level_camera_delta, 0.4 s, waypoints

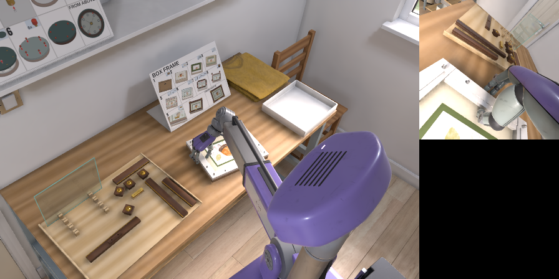R 48 1357 1142, -2 100 -1, -86 -2 -52, 41, tips 15 19 122, 24 74 123, 6 75 123, -9 30 75, -18 31 67. Base. Camera 1390, 5 73 68, 100 -6 0

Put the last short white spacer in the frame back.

R500484501500500500504t499498501i500500500m500500500r500501502l500501503 B500500500
